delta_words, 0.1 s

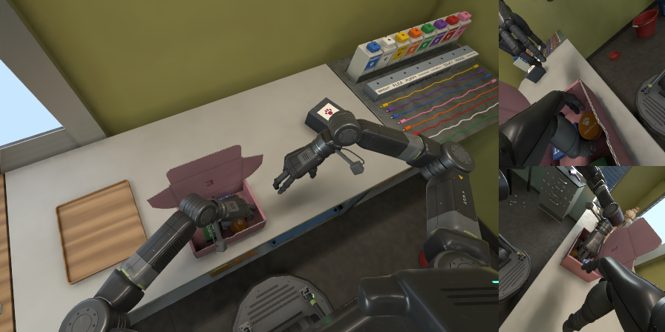R 169 704 346, 1 100 -1, -92 0 -40, 96, tips 15 -12 123, 24 104 125, 6 106 125, -10 40 66, -21 39 60. L -5 819 258, 0 100 0, -89 0 -45, 61, tips 15 -9 124, 23 -85 125, 6 -85 125, -10 -40 64, -21 -39 58. Base. Camera 859, 3 87 49, 100 -4 0

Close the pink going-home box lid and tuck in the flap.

R right 0t500500500i500501499m500499500r500500500l500500500 L left 1 up 51 near 1 tipaway 0 open 1t500500500i500500500m500500500r500500500l501500501 B500500500
